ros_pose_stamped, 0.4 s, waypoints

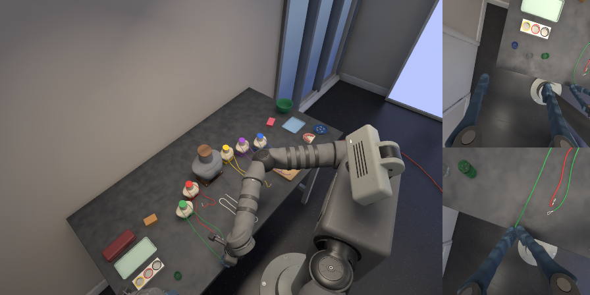R 382 263 895, 27 9 -96, 24 -97 -3, 0. L 451 544 1068, 17 -2 -98, -15 -99 0, 124. Camera 158 538 1999, 37 -55 -75, -87 -49 -7
right_pose: {position: {x: 0.3819, y: 0.2628, z: 0.8951}, orientation: {x: -0.983, y: -0.116, z: -0.139, w: 0.030}}
right_gripper: {position: 0.0000}
left_pose: {position: {x: 0.4511, y: 0.5445, z: 1.0679}, orientation: {x: 0.993, y: -0.077, z: 0.088, w: 0.006}}
left_gripper: {position: 0.1240}

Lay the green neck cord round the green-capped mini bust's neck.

right_pose: {position: {x: 0.3930, y: 0.2597, z: 0.8921}, orientation: {x: -0.978, y: -0.116, z: -0.172, w: 0.025}}
left_pose: {position: {x: 0.4510, y: 0.5445, z: 1.0679}, orientation: {x: 0.993, y: -0.077, z: 0.088, w: 0.005}}
